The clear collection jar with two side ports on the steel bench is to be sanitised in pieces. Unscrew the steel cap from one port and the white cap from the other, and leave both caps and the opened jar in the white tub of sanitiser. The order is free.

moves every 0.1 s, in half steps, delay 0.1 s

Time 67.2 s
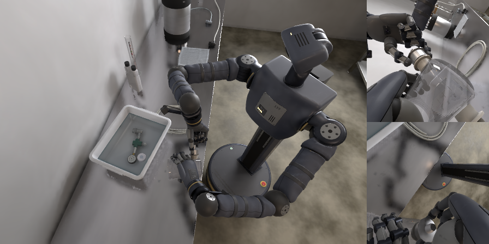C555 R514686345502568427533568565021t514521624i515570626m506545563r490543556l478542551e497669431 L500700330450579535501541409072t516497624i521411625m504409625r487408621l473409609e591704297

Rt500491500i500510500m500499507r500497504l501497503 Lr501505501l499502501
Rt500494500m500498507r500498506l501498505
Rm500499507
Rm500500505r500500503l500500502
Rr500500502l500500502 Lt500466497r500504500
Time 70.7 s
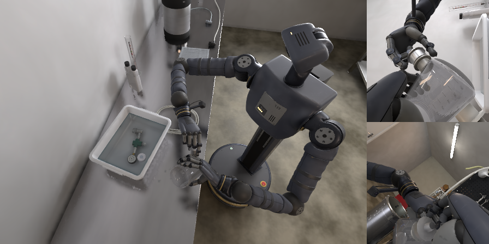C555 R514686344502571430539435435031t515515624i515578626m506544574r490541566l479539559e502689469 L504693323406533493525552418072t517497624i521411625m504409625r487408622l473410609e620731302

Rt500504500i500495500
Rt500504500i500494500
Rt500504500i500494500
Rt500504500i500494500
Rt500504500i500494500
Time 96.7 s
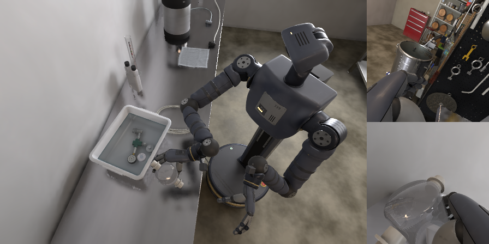C555 R481705330455582465411459518074t516501624i521590625m504592625r487592622l473586609e508703418 L545707286420549466460499592096t516513623i521394624m504394625r488393622l472398604e626745323

R453482542545474504500e464456551
R453486542545472502500e468454550
R453488542544472498500
R453490542544470496500
R453492542544470494500t499533497r501494500
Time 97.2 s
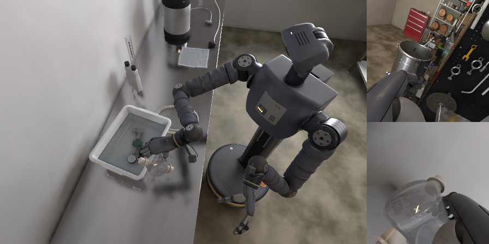C555 R468702342459591491412458476074t516501624i521590625m504592625r487592622l473586609e500692431 L545707286420549466460499592096t516513623i521394624m504394625r488393622l472398604e626745323

R451494545543470490500
R449494545541470489500
R449496545541470487500
R447498545540468485500
R444500550540468483500e492460517
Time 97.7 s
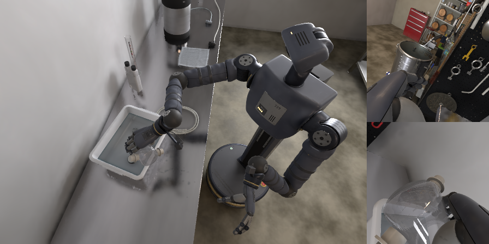C555 R454701356468593518422485439074t515502624i521590625m504592625r488592622l473586609e497682439 L545707286420549465460499592096t516513623i521394624m504394625r488393622l472398604e626745323

R442502552538470481500
R437508557537472477500
R433516561537472475500
R437524558530476480500
R444530554522482485500
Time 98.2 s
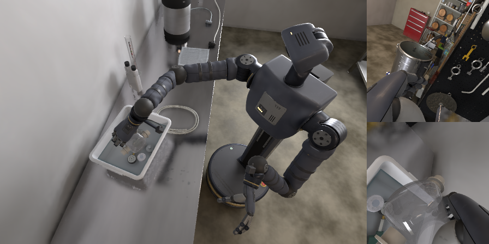C555 R437703372478588543443524422074t515502624i521590625m504592625r488592622l473586609e496675438 L545707286420549465460499592096t516513623i521394624m504394625r488393622l472398604e626745323

R455528544513490490500
R466520533
R482512518
hold
R500498500
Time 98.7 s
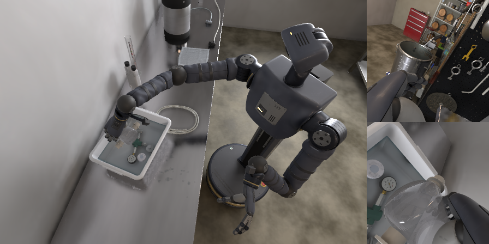C555 R428709381481585549449534421074t515502624i521590625m504592625r488592622l473586609e496675438 L545707287420549465460499592096t516513623i521394624m504394625r488393622l472398604e626745323

hold
R502500500
R502520500498498500500
R500544502
R500564502496500501500
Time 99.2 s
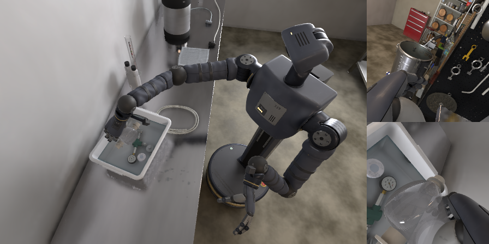C555 R428712381480585548450533420074t515502624i521590625m504592625r488592622l473586609e496678439 L545707286420549466460499592096t516513623i521394624m504394625r488393622l472398604e626745323

R500576502494502501500
R500582502494500501500e507538519
R500580502494500503500e506534517
R500572500494500503500e505530511
R502564500494500501500t502535497i499482499r500496500l500499500
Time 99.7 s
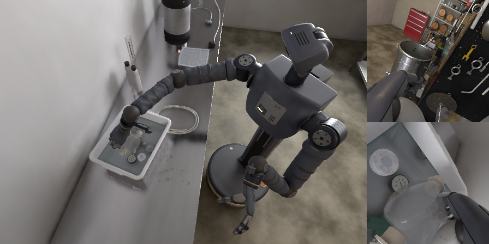C555 R428733382479587544449529419074t515502624i521590625m504592625r488592622l473586609e498688443 L545707286420549466460499592096t516513623i521394624m504394625r488393622l472398604e626745323

R500550502
R500536502498500500500
R500518500498500500500
hold
hold
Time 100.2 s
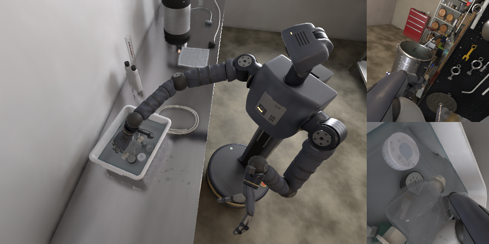C555 R428743382479588541449526418074t516502624i521590625m504592625r488592622l473586609e499692444 L545707286420549465460499592096t516513623i521394624m504394625r488393622l472398604e626745323

hold
R500502500
R500506500
R500510502
R500512502
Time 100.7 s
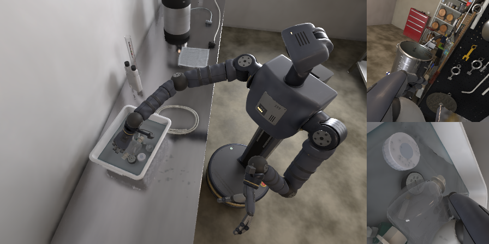C555 R428744381479589541449526418074t516502624i521590625m504592625r488592622l473586609e499692444 L545707286420549465460499592096t516513623i521394624m504394625r488393622l472398604e626745323

R500512500
R500512500
R502514500
R502514500
R500500500
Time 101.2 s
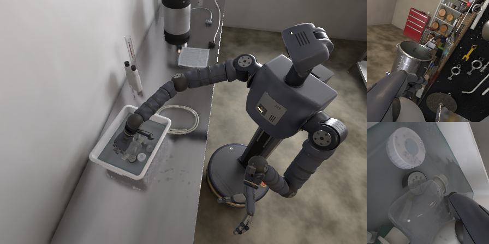C555 R428747381479589541449526418074t516502624i520590625m504592625r488592622l473586609e499693443 L545707286420549465460499592096t516513623i521394624m504394625r488393622l472398604e626745323

hold
hold
hold
hold
hold
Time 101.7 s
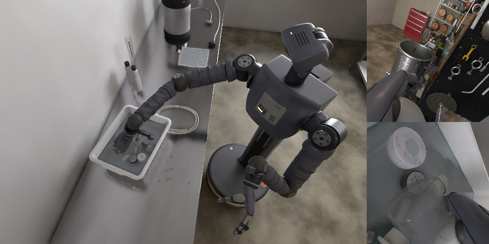C555 R428747382479589541449526418074t516502624i521590625m504592625r488592622l473586609e499693443 L545707286420549465460499592096t516513623i521394624m504394625r488393622l472398604e626745323

hold
hold
hold
hold
hold
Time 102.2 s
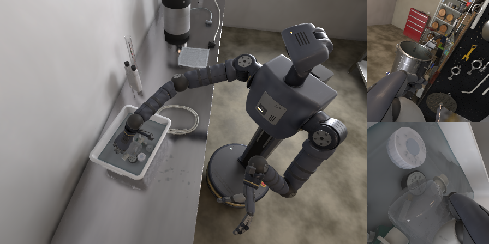C555 R428747382479589541449526418074t516502624i521590625m504592625r488592622l473586609e499693443 L545707286420549465460499592096t516513623i521394624m504394625r488393622l472398604e626745323

hold
hold
hold
hold
hold
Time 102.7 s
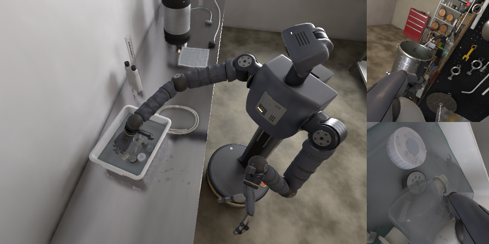C555 R428747381479589541449526418074t516502624i521590625m504592625r488592622l473586609e499693443 L545707286420549465460499592096t516513623i521394624m504394625r488393622l472398604e626745323

hold
hold
hold
hold
hold
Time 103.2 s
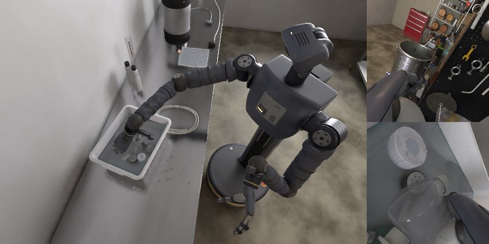C555 R428747381479589541449526418074t516502624i521590625m504592625r488592622l473586609e499693443 L545707286420549465460499592096t516513623i521394624m504394625r488393622l472398604e626745323

hold
hold
hold
hold
hold
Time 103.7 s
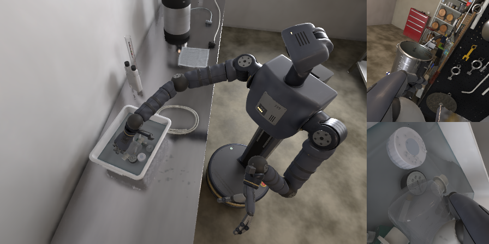C555 R428747381479589541449526418074t516502624i521590625m504592625r488592622l473586609e499693443 L545707286420549465460499592096t516513623i521394624m504394625r488393622l472398604e626745323

hold
hold
hold
hold
hold
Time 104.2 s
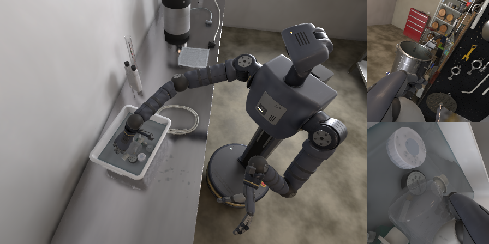C555 R428747381479589541449526418074t516502624i521590625m504592625r488592622l473586609e499693443 L545707286420549465460499592096t516513623i521394624m504394625r488393622l472398604e626745323

hold
hold
hold
hold
hold
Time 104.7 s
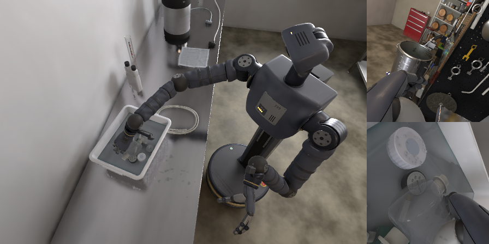C555 R428747381479589541449526418074t516502624i521590625m504592625r488592622l473586609e499693443 L545707286420549465460499592096t516513623i521394624m504394625r488393622l472398604e626745323

Rl500498500
Rt500530499i500485501m500490500r500498501l500501500
Rt499511502i500499502m500501501r500503501l499508498
Rt499492500i500512500m500510500r500508500l498517494
Rt500487499i500514499m500512500r500513499l500515494
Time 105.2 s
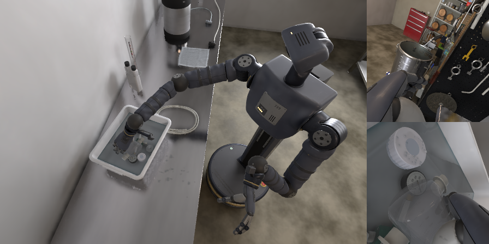C555 R428746381479589541449526418077t515501625i521593626m504594626r487594622l472590608e499693443 L545707286420549465460499592096t516513623i521394624m504394625r488393622l472398604e626745323

Rt500486498i500512498m501513499r500512499
R500502502t501489497i501507498m501507500
Rt501494498m500502500r500502500l500501499
Rl500501500
R500488500t500501501i500499500
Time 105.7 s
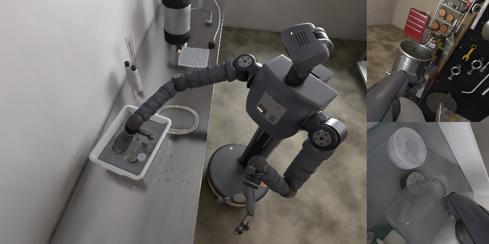C555 R428747382479589541449526418096t515484622i521608623m504607626r487607621l472603603e499693443 L545707286420549465460499592096t516513623i521394624m504394625r488393622l472398604e626745323

R500470500t500504502l500500501
R500446500i500498501l500501500
R500422500
R502404500
R504396499
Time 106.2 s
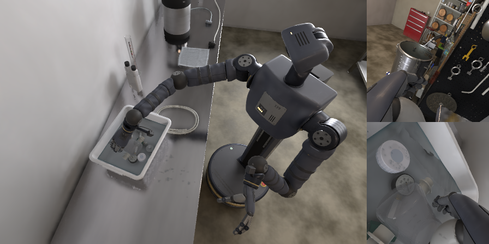C555 R428733382479588541449526418096t516487623i521606624m504606626r487607621l472604602e498687445 L545707286420549465460499592096t516513623i521394624m504394625r488393622l472398604e626745323

R510394503
R519394506
R529402508e496456519
R538414511
R536432512
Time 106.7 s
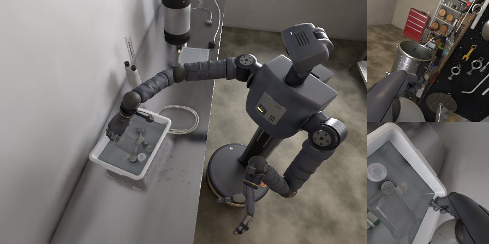C555 R433705383478588541449526418096t516488623i521606624m504606626r487607621l472604602e496675448 L545707286420549466460499592096t516513623i521394624m504394625r488393622l472398604e626745323

R529448508
R519468504
hold
hold
R500500500
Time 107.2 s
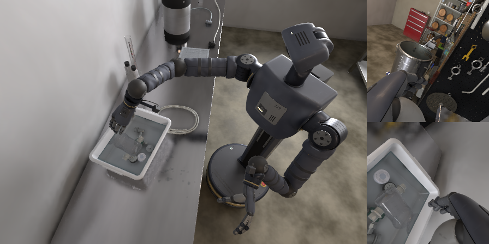C555 R439695385479588541449526418096t516488623i521606624m504606626r487607621l472604602e496673450 L545707286420549465460499592096t516513623i521394624m504394625r488393622l472398604e626745323

hold
hold
hold
hold
hold
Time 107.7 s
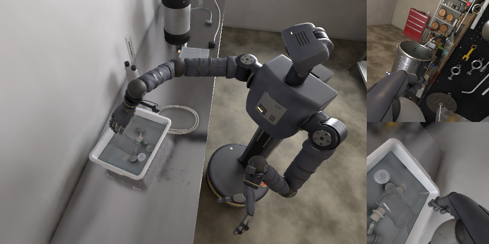C555 R439695385479588542449526418096t516488623i521606624m504606626r487607621l472604602e496673449 L545707286420549465460499592096t516513623i521394624m504394625r488393622l472398604e626745323

hold
hold
hold
hold
hold
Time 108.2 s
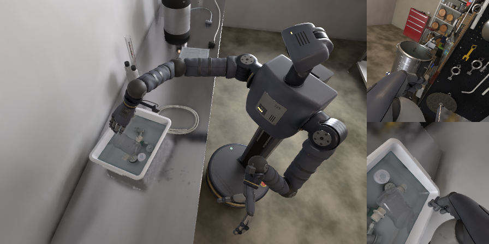C555 R439695385479588541449526418096t516488623i521606624m504606626r487607621l472604602e496673449 L545707286420549465460499592096t516513623i521394624m504394625r488393622l472398604e626745323

hold
hold
hold
hold
hold
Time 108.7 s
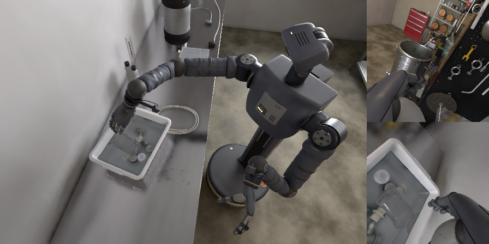C555 R439695385479588541449526418096t516488623i521606624m504606626r487607621l472604602e496673449 L545707286420549465460499592096t516513623i521394624m504394625r488393622l472398604e626745323

hold
hold
hold
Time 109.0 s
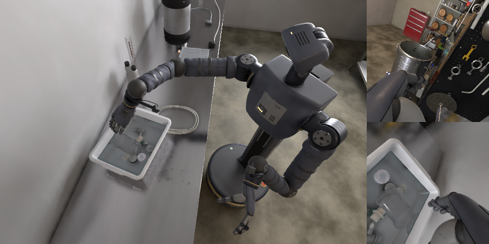C555 R439695385479588541449526418096t516488623i521606624m504606626r487607621l472604602e496673449 L545707286420549465460499592096t516513623i521394624m504394625r488393622l472398604e626745323

hold
hold
hold
hold
hold
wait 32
done
